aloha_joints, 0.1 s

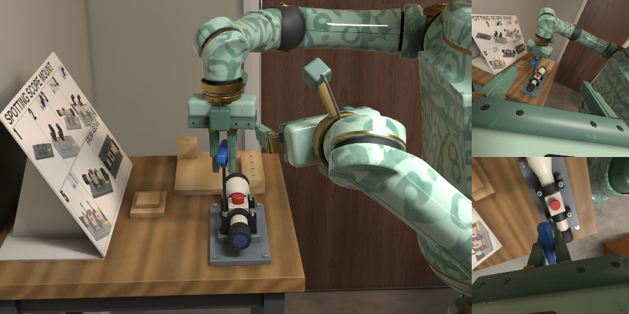R joints 100 10 -85 81 -129 118 129, 503 -6 153, 0 0 -100, -99 14 0, 15. L joints 20 63 18 113 -68 90 -67, 397 285 326, 19 -96 -18, -97 -21 10, 110. Torso joints 319. Base. Camera 510 1241 666, -2 -93 -37, -100 3 -1
[0.353, 1.103, 0.317, 1.977, -1.192, 1.567, -1.168, 1.00, 1.741, 0.175, -1.478, 1.409, -2.248, 2.061, 2.251, 0.13, 0.319, 0.000, 0.000, 0.000]

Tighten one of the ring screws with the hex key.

[0.353, 1.103, 0.316, 1.976, -1.192, 1.567, -1.167, 1.00, 1.778, 0.173, -1.507, 1.408, -2.206, 2.044, 2.045, 0.00, 0.319, 0.000, 0.000, 0.000]
